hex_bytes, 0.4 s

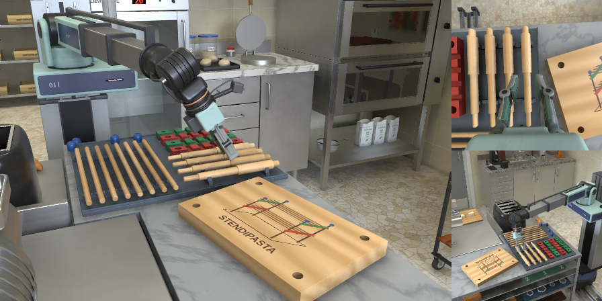R 5 351 915, 46 87 20, 39 0 -92, 32. Base. Camera 437, 0 36 93, 100 0 0

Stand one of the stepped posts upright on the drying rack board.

7D37FD835800800800A9B800800800
